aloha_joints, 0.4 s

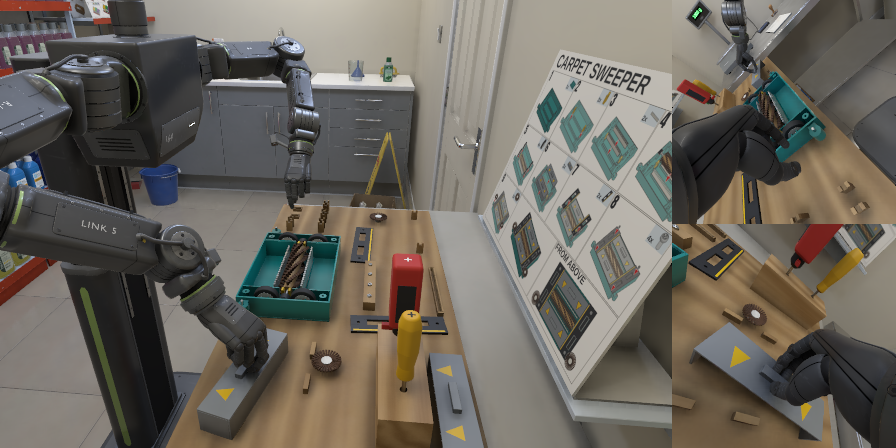R joints 82 96 -124 129 16 -45 85, 356 -392 62, 0 -1 -100, 97 -25 0, 8, tips 12 28 104, 20 48 105, 5 49 105, -8 34 53, -17 33 48. L joints 94 56 -124 129 89 -31 -26, 338 107 113, -1 0 -100, 0 100 0, 12, tips 13 -22 104, 13 -57 105, 5 -37 63, -8 -34 55, -18 -33 50. Torso joints 820. Base. Camera 531 -886 548, -8 89 -44, 100 9 1
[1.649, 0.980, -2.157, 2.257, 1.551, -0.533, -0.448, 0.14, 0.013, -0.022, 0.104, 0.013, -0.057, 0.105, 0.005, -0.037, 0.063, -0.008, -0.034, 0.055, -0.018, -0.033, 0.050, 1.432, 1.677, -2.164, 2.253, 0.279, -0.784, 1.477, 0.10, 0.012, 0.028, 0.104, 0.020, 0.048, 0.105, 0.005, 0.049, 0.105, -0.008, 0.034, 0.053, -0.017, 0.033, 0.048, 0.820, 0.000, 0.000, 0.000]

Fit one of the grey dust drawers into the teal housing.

[1.649, 0.982, -2.158, 2.258, 1.549, -0.533, -0.447, 0.14, 0.013, -0.023, 0.104, 0.012, -0.057, 0.105, 0.005, -0.037, 0.063, -0.008, -0.034, 0.055, -0.018, -0.033, 0.050, 1.435, 1.819, -1.947, 2.379, 0.605, -0.788, 1.068, 0.00, 0.013, 0.039, 0.101, 0.019, 0.042, 0.103, 0.004, 0.043, 0.102, -0.008, 0.034, 0.051, -0.017, 0.033, 0.045, 0.820, 0.000, 0.000, 0.000]
